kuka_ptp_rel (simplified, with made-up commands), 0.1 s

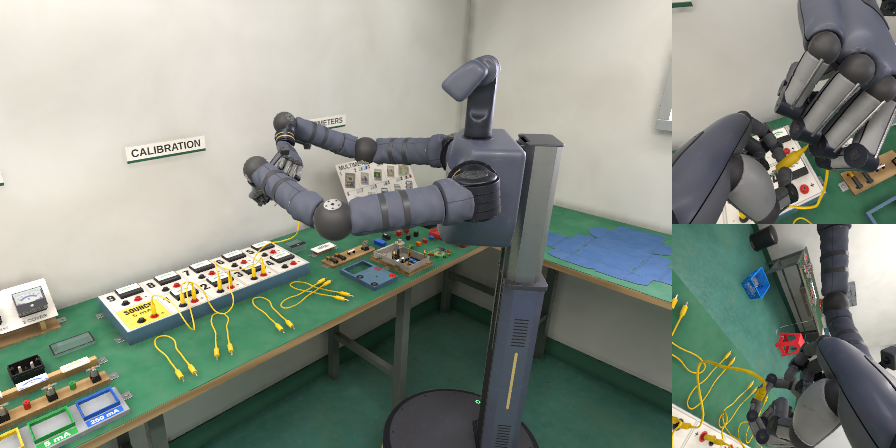R joints 81 23 -56 65 115 -90 -104, 600 -45 335, 32 44 -84, -75 66 7, 11, tips 17 29 106, 17 65 108, 6 44 74, -10 40 66, -22 39 60. L joints 82 19 -71 65 108 -63 5, 610 -38 282, -40 -41 -82, -71 70 0, 0, tips 18 -35 105, 19 -55 107, 7 -45 63, -10 -43 56, -22 -41 51. Torso joints 719. Base. Camera 227 1313 776, 14 -92 -37, -99 -15 0

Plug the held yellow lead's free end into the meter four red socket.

R: PTP_REL {A1 0.05, A2 -0.07, A3 0.00, A4 0.02, A5 -0.02, A6 0.03, A7 0.10}
